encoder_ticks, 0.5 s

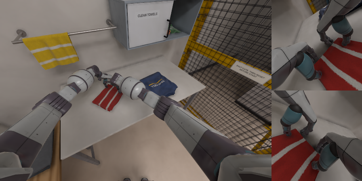R joints 60 -1 -65 55 15 -69 63, 801 159 22, -6 0 -100, 99 -12 -6, 45, tips 21 25 153, 29 91 154, 6 90 154. L joints 63 27 -51 43 79 -55 -48, 862 283 22, -5 4 -100, -69 72 6, 45, tips 21 -25 153, 30 -90 155, 6 -90 154. Torso joints 561. Base. Head 0 48. Camera 116 0 760, 67 0 -74, 0 -100 0
2734,2032,1305,2675,2221,1269,2766,45,21,25,153,29,91,154,6,90,154,2761,2354,1464,2532,2949,1425,1499,45,21,-25,153,30,-90,155,6,-90,154,561,0,0,2048,2048,2593

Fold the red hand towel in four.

2732,2033,1303,2680,2217,1267,2769,31,21,32,153,29,83,154,6,80,154,2760,2356,1466,2532,2950,1425,1495,28,22,-33,153,30,-81,155,6,-80,154,560,0,0,2048,2047,2593
